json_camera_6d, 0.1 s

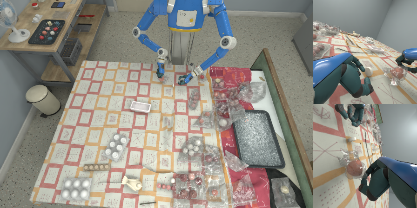R 11 -252 1610, -45 58 68, 29 82 -50, 0, tips 18 38 106, 19 50 108, 7 45 63. L 200 -214 1612, -84 8 54, 23 -84 49, 12, tips 17 -28 107, 17 -66 108, 7 -44 74. Base. Camera 2072, -1 -51 -86
{"right": {"position": [0.011, -0.252, 1.610], "rotation": [0.846, 0.022, 0.533, 0.292, 0.817, -0.498], "gripper": 0.000, "thumb": [0.018, 0.038, 0.106], "index": [0.019, 0.050, 0.108], "middle": [0.007, 0.045, 0.063]}, "left": {"position": [0.200, -0.214, 1.612], "rotation": [-0.495, -0.532, -0.687, 0.231, -0.842, 0.487], "gripper": 0.012, "thumb": [0.017, -0.028, 0.107], "index": [0.017, -0.066, 0.108], "middle": [0.007, -0.044, 0.074]}, "base": [0.000, 0.000, 0.000]}

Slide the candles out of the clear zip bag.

{"right": {"position": [0.001, -0.249, 1.623], "rotation": [0.915, -0.034, 0.403, 0.253, 0.826, -0.503], "gripper": 0.000, "thumb": [0.020, 0.057, 0.094], "index": [0.023, 0.033, 0.094], "middle": [0.007, 0.045, 0.063]}, "left": {"position": [0.200, -0.214, 1.612], "rotation": [-0.496, -0.532, -0.686, 0.230, -0.842, 0.487], "gripper": 0.012, "thumb": [0.017, -0.028, 0.107], "index": [0.017, -0.067, 0.108], "middle": [0.007, -0.044, 0.074]}, "base": [0.000, 0.000, 0.000]}
